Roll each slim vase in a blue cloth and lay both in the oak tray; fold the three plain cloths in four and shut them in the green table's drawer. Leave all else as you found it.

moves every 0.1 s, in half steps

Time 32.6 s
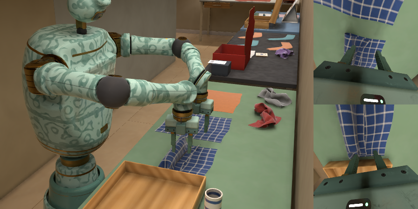C521 R518651527500600500599500483047e467578479 L538652571500600500593500464068e525585640

R490488521500466500500 L511492542
R490490521500464500503 L511492545500500500508
R492492523500462500500 L510494544
R492492523500462500504 L510494541500500500509
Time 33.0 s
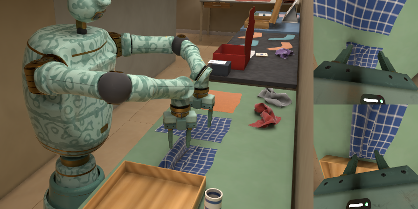C521 R516649531500600500599500510054e468576480 L541651581500600499593500465085e524584649

R490494521500464500500 L509496537
R490496521500466500500 L506496531500500500505
R490498521500466500500 L504498524
R492498520500468500505 L503500517503500500503
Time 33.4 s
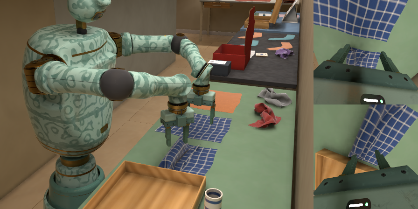C521 R514648536500600500593500535059e469574482 L542651587500600499593500464093e523584655

R493500521500468500500 L501502516
R493500521500466500500 L500502514500500500503
R492500523500464500500 L500504514
R492500523501464499504 L500504511500500500503
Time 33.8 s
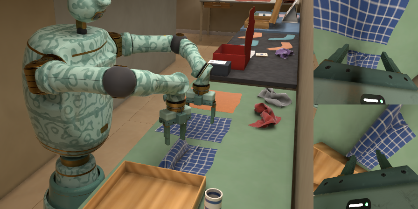C521 R513649540500600500581500558063e471573485 L542652590500600500593500464099e522584657

R492502523501464499500 L500506511
R492504523500464500500 L500508511
R492504523500464500500 L499508513
R493504521500466500504 L499508510500500500505
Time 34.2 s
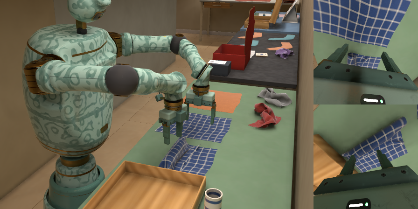C521 R511650545500600500563500578067e472573488 L542653592500600500593500464104e522585659

R493504518500468500500 L497508508
R493502518500470500500 L499506507500500500503
R493502518500472500500 L500506508
R494502517500476500505 L500506506500500500503
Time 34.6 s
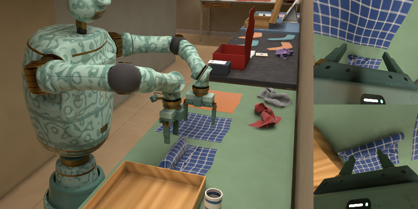C521 R510650549500600500544500590072e474572490 L542655594500600500593500464110e521586661

R496502513500480500500 L499504504
R496500510500484500500 L499502504
R497500506
R499500501500498500500
